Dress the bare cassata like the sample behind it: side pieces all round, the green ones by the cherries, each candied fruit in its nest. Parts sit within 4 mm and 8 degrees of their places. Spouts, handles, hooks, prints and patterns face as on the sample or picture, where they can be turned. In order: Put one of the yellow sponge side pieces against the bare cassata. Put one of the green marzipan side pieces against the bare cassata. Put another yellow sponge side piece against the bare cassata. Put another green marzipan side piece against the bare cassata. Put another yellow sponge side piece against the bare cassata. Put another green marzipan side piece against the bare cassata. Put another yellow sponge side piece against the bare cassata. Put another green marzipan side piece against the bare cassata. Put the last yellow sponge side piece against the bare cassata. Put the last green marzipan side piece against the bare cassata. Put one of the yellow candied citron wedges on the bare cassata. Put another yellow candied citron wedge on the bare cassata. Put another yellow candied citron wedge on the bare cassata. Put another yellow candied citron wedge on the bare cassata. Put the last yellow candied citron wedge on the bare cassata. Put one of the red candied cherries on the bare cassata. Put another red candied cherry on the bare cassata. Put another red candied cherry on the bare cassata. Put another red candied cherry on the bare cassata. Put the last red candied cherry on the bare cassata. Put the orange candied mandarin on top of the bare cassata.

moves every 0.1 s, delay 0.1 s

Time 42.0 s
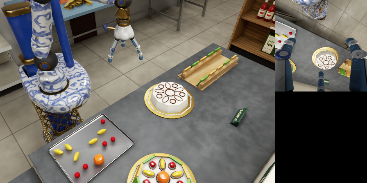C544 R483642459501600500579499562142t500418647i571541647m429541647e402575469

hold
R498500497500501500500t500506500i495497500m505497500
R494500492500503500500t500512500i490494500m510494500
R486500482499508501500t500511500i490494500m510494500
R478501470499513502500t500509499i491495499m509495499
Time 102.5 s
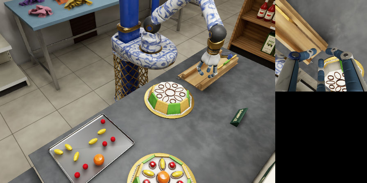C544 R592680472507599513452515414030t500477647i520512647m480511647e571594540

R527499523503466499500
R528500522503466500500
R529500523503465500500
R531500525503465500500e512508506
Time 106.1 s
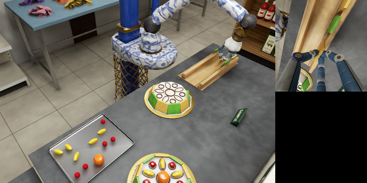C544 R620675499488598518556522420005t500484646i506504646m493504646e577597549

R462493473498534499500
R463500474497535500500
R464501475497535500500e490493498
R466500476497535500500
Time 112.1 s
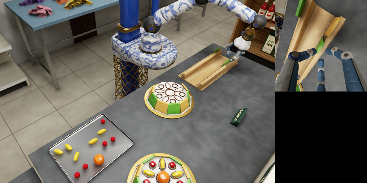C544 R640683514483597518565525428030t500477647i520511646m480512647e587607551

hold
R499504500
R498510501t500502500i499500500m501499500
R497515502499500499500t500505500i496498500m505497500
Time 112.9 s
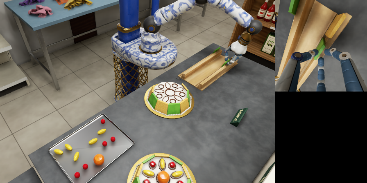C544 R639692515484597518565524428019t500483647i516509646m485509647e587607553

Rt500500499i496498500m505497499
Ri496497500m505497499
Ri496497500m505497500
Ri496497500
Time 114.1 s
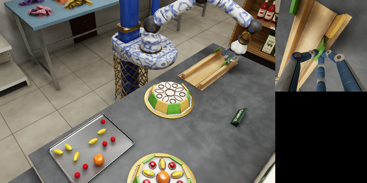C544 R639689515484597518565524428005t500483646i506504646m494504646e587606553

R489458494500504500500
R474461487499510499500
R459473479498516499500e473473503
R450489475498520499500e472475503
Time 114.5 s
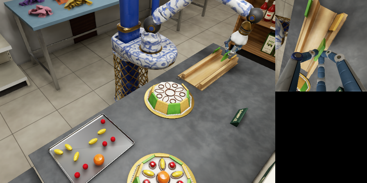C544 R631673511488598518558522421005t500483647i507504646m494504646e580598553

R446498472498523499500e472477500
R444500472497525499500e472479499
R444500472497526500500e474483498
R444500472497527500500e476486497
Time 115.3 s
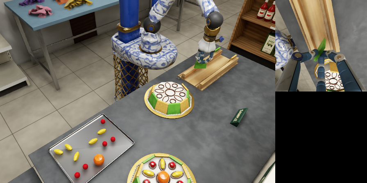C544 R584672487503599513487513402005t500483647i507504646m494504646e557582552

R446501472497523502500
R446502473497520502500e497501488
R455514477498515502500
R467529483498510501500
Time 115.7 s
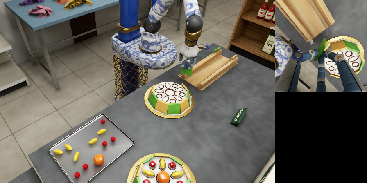C544 R560673475505600508456509411005t500483647i507504646m494504646e553581547

R482531490499505501500
R493524496
R499513499
hold
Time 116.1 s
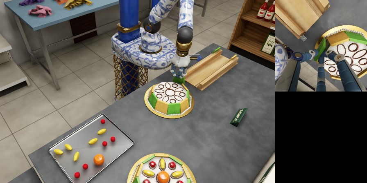C544 R554685471504600507450509414005t500483647i507504646m494504646e556585540

R500500501
hold
R500500500
R499502497500500501500
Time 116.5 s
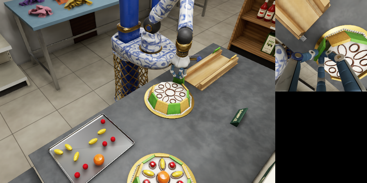C544 R554685472504600507450508414005t500483647i507504646m494504646e557585540

R497505495499501502500
R497509495499502502500
R497511496500502502500
R499510497
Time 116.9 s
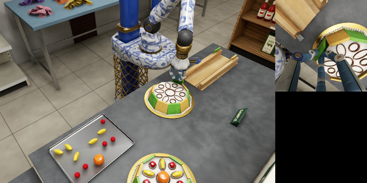C544 R552688470502600506448506415005t500483647i507504646m494504646e558587538

R500508499t500505498m506496497
Rt500502499i497499499m503498499
R499501499t500499500i501500500m499500500
R499499498t500499500i501500500
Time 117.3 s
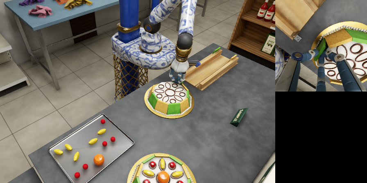C544 R552691469501600506448506415006t500483647i507504646m494504647e560588536

R498498497t500499500i502501500m498501500
R498498497t500498500
Rt500496500i503502500m496502500
Rt500495500i509505500m491505500
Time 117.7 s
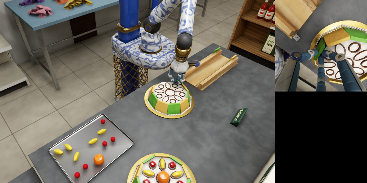C544 R551691468501600507448506415011t500480647i509505647m492505647e560589535

Rt500497500
R500499500t500501500
Rt500503500m497501500
R500497499
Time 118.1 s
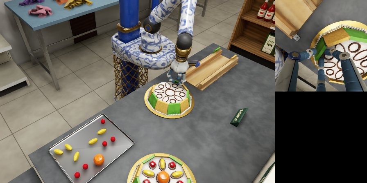C544 R551691468501600506448506415025t500478647i517510646m484510647e560589535

R499491498m499500500
R503482499500499500500t500498500i503502500m497502500
R512473504501496500500
R526474512501491500500i502501500m498501500
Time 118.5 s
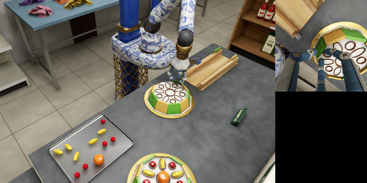C544 R553685468501600506449506414027t500478647i519511647m482511647e559588537

R542486522501487499500e503494522
R553496530502484499500
R557500533503481499500
R556500533504480498500
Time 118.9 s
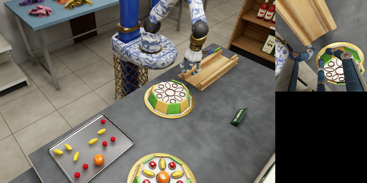C544 R572680478500600509468508406030t500477647i520511647m480511647e559585546

R555500532504479498500
R556500532504477499500
R557500532504477499500
R556500532504477499500e520511509
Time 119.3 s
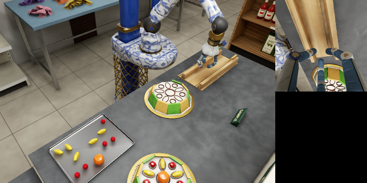C544 R596680492497599514500514401030t500477647i520511647m480511647e563586551

R556500533504477499500e523514508
R556500533504477499500e523516506
R556500532504478500500
R556500532503479500500
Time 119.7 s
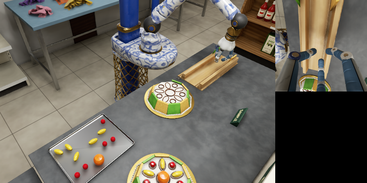C544 R620679507492598517534519408030t500477647i520511647m480511647e573591554

R557500532503481500500
R555502531503482500500
R551507529502485500500
R543509524502489500500
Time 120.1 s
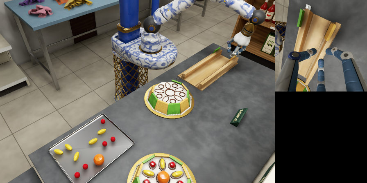C544 R644680521485597518558523422030t500477647i520511647m480511647e585603555

R529509516502494500500
R516507508501497499500
hold
R501500500
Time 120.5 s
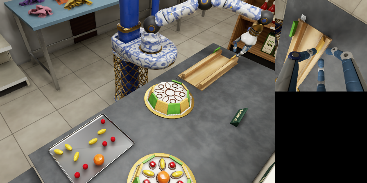C544 R655684527483597518565524428030t500477647i520511647m480511647e593615553

hold
hold
hold
R499505501
R498512502t500504500i498499500m502499500
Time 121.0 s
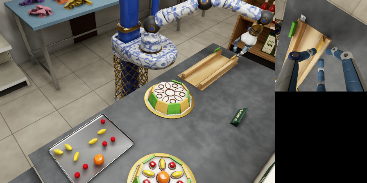C544 R655684527484597518565524428030t500477647i520511647m480511647e593615553

R497517503t500506500i496498500m504498500
R497518504t500506500i496498500
R498514503t500506500i496498500m504497500e500501508
R498509502t500506500i496497500m504497500
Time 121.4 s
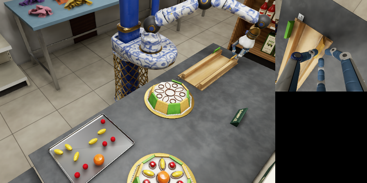C544 R654690528484597518565524428022t500482647i517510647m483510647e593615555

Rt500501500i496497500m504497500
R500502500t500500499i496497500m505498500
Ri495498500m505498500
Ri495497500m505497500
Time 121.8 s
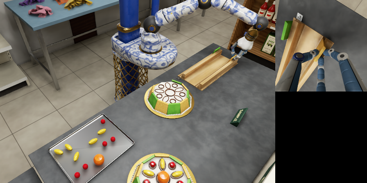C544 R654692529484597518565524428014t500484647i513507647m488507647e594615556

Ri495497500m505497500
Ri495497499m501499499
Rm502498499
Rt500505498i495497497m505496497
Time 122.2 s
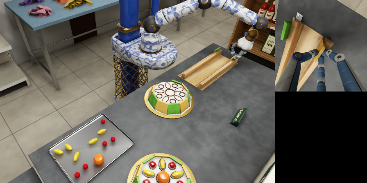C544 R654693529484597518565524428008t500483647i508505648m492505647e594615556

R500499500t500507497i494495496m508495496
R500494500t500507497
R500485499i493496496
R499470499
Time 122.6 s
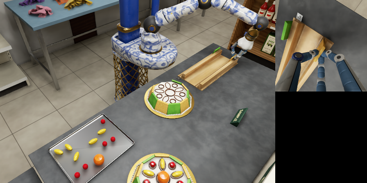C544 R654692529484597518565524428005t500484647i507504647m494504646e594615556

R496459499
R482459493499502499500
R466465484499505499500
R451479478499507499500
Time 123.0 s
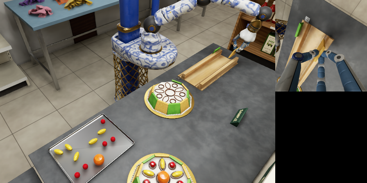C544 R651677527485597517564523427005t500485647i506504647m494504646e589608556

R444493474498508500500
R441500473498508500500e467469504
R441501473498509499500e468474503
R441500473498510499500
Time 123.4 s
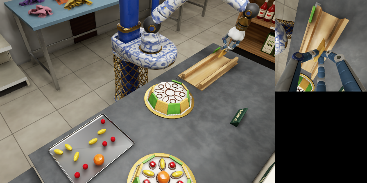C544 R628672517489598517556520420005t500485646i506504647m494504646e574592557

R440500473497510500500
R441500472497510500500
R441501472497511500500
R441501472497511500500
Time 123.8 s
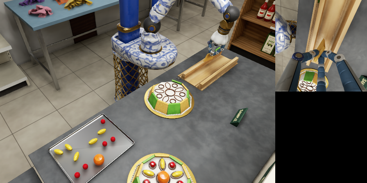C544 R603672505494599515544516412005t500485646i506504647m494504646e559583556

R441500473497510500500
R441500473497510500500
R441500473497510500500
R441500473498510500500e487497494
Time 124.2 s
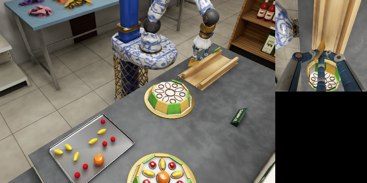C544 R578672494497599512530512405005t500485646i506504647m494504646e547578554

R442500472498509501500i494496496
R442501472498508501500
R443504473497507501500
R454517478498506501500
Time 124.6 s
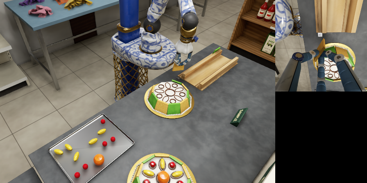C544 R553672482499600510517510402004t500485646i506504646m494504646e542577550

R468530484499504501500
R483531491
R493522498499500500500
R499511500m507496496
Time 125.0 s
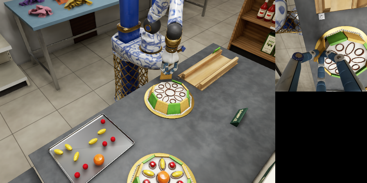C544 R538682475499600509510509401004t500485646i506504646m494504646e546581541

hold
hold
hold
R501503497498501500500
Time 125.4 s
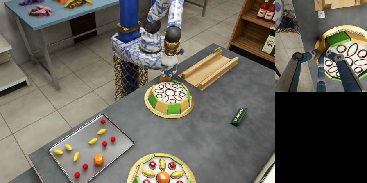C544 R537685475499600508511508401004t500485646i506504646m494504646e547581540

R501507494497501500500
R501510495497501500500
R501511496497500500500
R501509498498500500500
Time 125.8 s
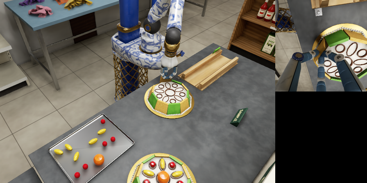C544 R538688473499600504509505401004t500485646i506504646m494504646e548582539

R500507499t500504498i495497497m505497497
Rt500501499i498499499m502499499
R500501499t500499500i501500500m499500500
R501498498t500499500i501501500m499501500
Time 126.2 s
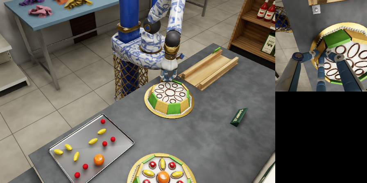C544 R538691472499600503509503400005t500484646i507504646m493504646e549583537

R501497496t500498500i502501500m498501500
Rt500498500i502501500m498501500
Rt500495500i506503500m493503500
Rt500495500i509505500m491505500
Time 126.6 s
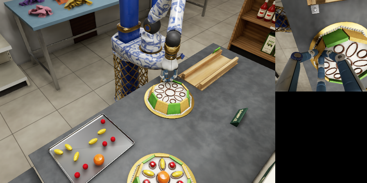C544 R538691471499600503509503400010t500482647i509506647m492506647e549583537

Rt500497500
Rt500501500
hold
R500496499
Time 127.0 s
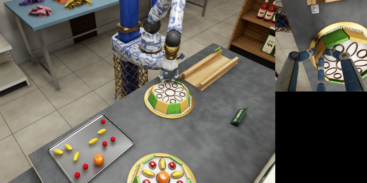C544 R538691471499600503509503400025t500478647i517510646m483510646e549583537

R500491498i501500500m499500500
R505482499500499500500t500498500i503501500m497501500
R512472502501498500500e497493515
R525474513501496500500
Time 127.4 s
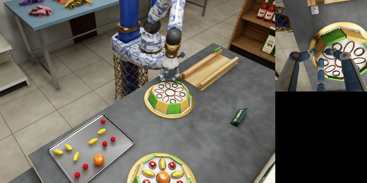C544 R539686471499600503510503401026t500479647i518511647m482511647e548582539

R538487528502494500500
R545496538503493501500
R547499540503492501500
R548500539504491500500
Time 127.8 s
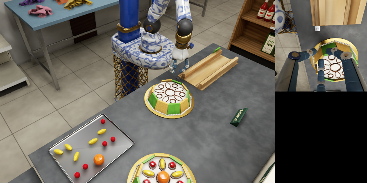C544 R554679481499600505518505402030t500477647i520511647m480511647e545578549

R547500539504490500500
R547500540504490501500
R547500540504490501500e511502512
R547500539504490501500
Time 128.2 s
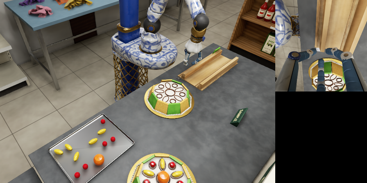C544 R574679498496599509531510406030t500477647i520511647m480511647e544577556

R548500539504489501500
R548500539504489501500
R547500539504490501500
R547500539504490501500
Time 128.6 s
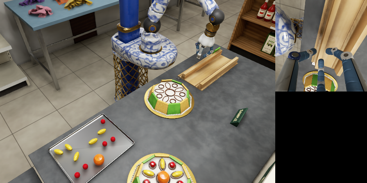C544 R595679515492599513546515412030t500477647i520511647m480511647e552579560

R548500539504490501500
R548500539503491501500e528514513
R548500539503492501500e529516514
R545503537502493500500e528518512
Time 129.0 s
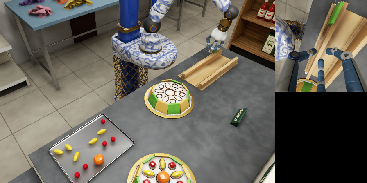C544 R615679533487598516557521421030t500477647i520511647m480511647e563584565

R542508534502494500500
R533510527502496500500
R521509516
R511505507501499499500
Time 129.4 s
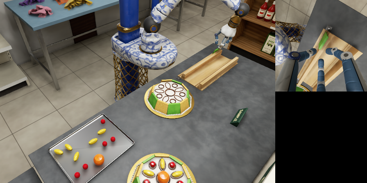C544 R633682548483597517564524427030t500477647i520511647m480511647e574592570

R504502502
hold
hold
hold
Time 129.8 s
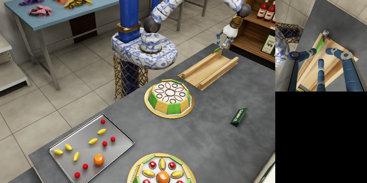C544 R635684550484597518565524428030t500477647i520511647m480511647e576593570

hold
R499506501
R498512502t500503500i497499500m503499500
R497516503t500505500i496498500m504498500
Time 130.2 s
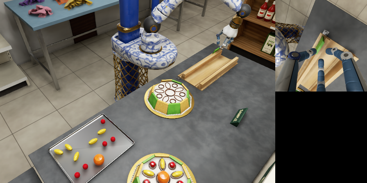C544 R635684550484597518565524428030t500477647i520511647m480511647e576594570

R496517503t500505500i496498500m504498500
R497514503t500505500i496497500m504497500
R499510502t500505500i496497500m504497500
R499505501t500501500i495497500m505497500
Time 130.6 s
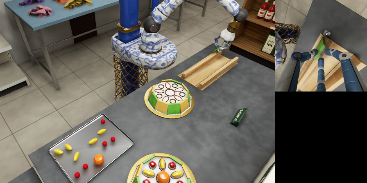C544 R634691551484597518565524428020t500483647i516509647m484509647e577595571

Ri495497500m505498500
R500500500i495497500m505497500
Ri495497500m505497500
Ri495497500m505497500
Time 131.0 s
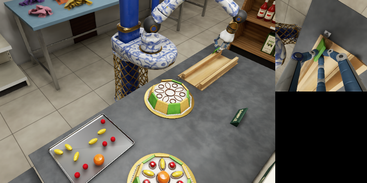C544 R634693551484597518565524428012t500483647i511506647m489506647e578595571

Ri494497499m501499499
Rt500504499i496498498m503498498
R500500500500499500500t500508496i494496495m507495495
Rt500508497
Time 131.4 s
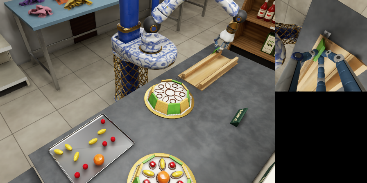C544 R634693551484597518565524428007t500483647i507505648m492505647e578595571

Ri495495496m507495496
R500499500
R500493499
R500485499
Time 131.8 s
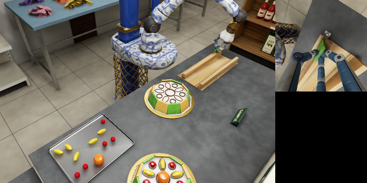C544 R634693551484597518565524428005t500484647i506504646m493504646e578595571

R500472500
R498460499
R485458490499500500500i493496496
R471464479499500499500
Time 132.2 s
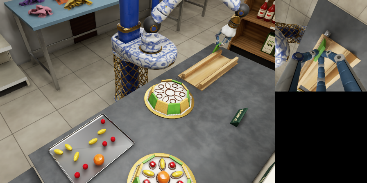C544 R634681551484597518566524428005t500484647i507504646m493504646e573591570

R459479470499500499500e468479493
R452493464e469482492
R449500463499500500500e469484490
R449501462498500499500
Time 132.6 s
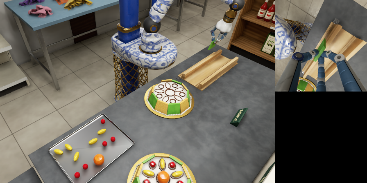C544 R618671539486598516566521428005t500484647i506505646m493504646e560582567

R448500462498500499500
R448500462498500499500
R448501462498500500500
R449501462498500500500
